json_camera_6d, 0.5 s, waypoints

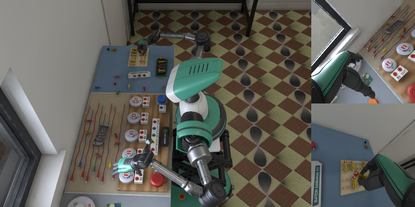R -101 -369 2235, -9 69 72, -82 -46 34, 2, tips 15 35 124, 16 59 125, 7 45 64, -10 41 57, -22 41 52. L -129 322 1456, 3 64 77, 95 22 -22, 96, tips 15 12 123, 21 -106 124, 4 -106 125, -13 -107 122, -28 -104 102. Base. Camera 1563, -4 -64 -77
{"right": {"position": [-0.101, -0.369, 2.235], "rotation": [-0.560, 0.560, -0.610, -0.823, -0.457, 0.337], "gripper": 0.002, "thumb": [0.015, 0.035, 0.124], "index": [0.016, 0.059, 0.125], "middle": [0.007, 0.045, 0.064], "ring": [-0.010, 0.041, 0.057], "little": [-0.022, 0.041, 0.052]}, "left": {"position": [-0.129, 0.322, 1.456], "rotation": [0.309, -0.735, 0.603, 0.950, 0.216, -0.224], "gripper": 0.096, "thumb": [0.015, 0.012, 0.123], "index": [0.021, -0.106, 0.124], "middle": [0.004, -0.106, 0.125], "ring": [-0.013, -0.107, 0.122], "little": [-0.028, -0.104, 0.102]}, "base": [0.000, 0.000, 0.000]}

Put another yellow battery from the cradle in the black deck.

{"right": {"position": [-0.053, -0.347, 2.212], "rotation": [0.144, 0.636, -0.758, -0.988, 0.049, -0.146], "gripper": 0.000, "thumb": [0.017, 0.048, 0.120], "index": [0.018, 0.047, 0.121], "middle": [0.007, 0.045, 0.064], "ring": [-0.010, 0.042, 0.056], "little": [-0.022, 0.042, 0.051]}, "left": {"position": [-0.129, 0.322, 1.456], "rotation": [0.309, -0.735, 0.603, 0.950, 0.216, -0.224], "gripper": 0.096, "thumb": [0.015, 0.012, 0.123], "index": [0.021, -0.106, 0.124], "middle": [0.004, -0.106, 0.125], "ring": [-0.013, -0.107, 0.122], "little": [-0.028, -0.104, 0.102]}, "base": [0.000, 0.000, 0.000]}
